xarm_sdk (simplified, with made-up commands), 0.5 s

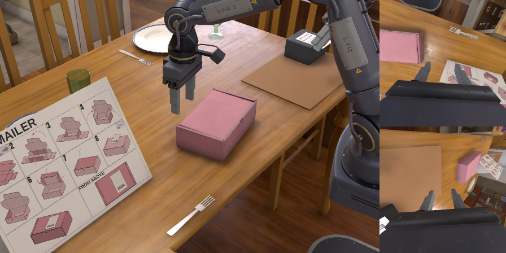R 421 -344 152, 31 69 -65, -1 69 72, 43. L 505 315 251, 0 1 -100, -11 99 1, 61. Base. Camera -94 1161 941, 45 -66 -59, -82 -57 0
right.set_servo_cartesian([421.1, -344.3, 151.7, 132.0, 13.0, 167.0])
right.set_gripper_position(329)
left.set_servo_cartesian([505.4, 314.6, 251.0, 179.3, 0.0, -173.8])
left.set_gripper_position(470)
base.move(0.0, 0.0, 0.0)

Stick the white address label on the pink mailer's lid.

right.set_servo_cartesian([407.6, -454.2, 144.4, 120.7, -7.3, 130.1])
right.set_gripper_position(290)
left.set_servo_cartesian([505.6, 314.5, 251.8, 179.4, 0.0, -173.8])
base.move(-0.1, -0.1, 0.0)
